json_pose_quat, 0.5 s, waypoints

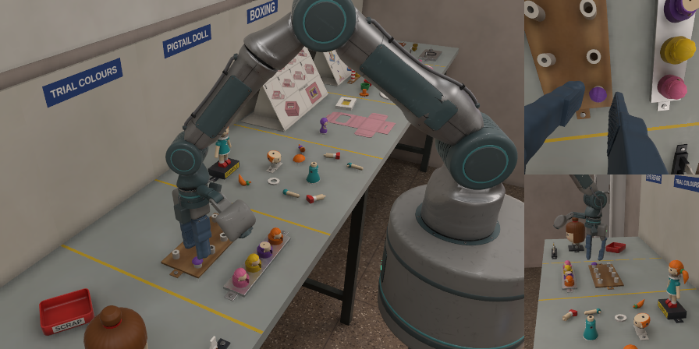R 541 238 57, -8 4 -100, -91 40 9, 36. Base. Camera 51 932 760, 37 -77 -51, -90 -43 -1
{"arm": {"position": [0.541, 0.238, 0.057], "rotation": [0.023, 0.545, -0.837, -0.038], "gripper": 0.036}, "base": [0.000, 0.000, 0.000]}

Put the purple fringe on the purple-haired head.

{"arm": {"position": [0.544, 0.242, 0.033], "rotation": [0.022, 0.543, -0.838, -0.038], "gripper": 0.033}}
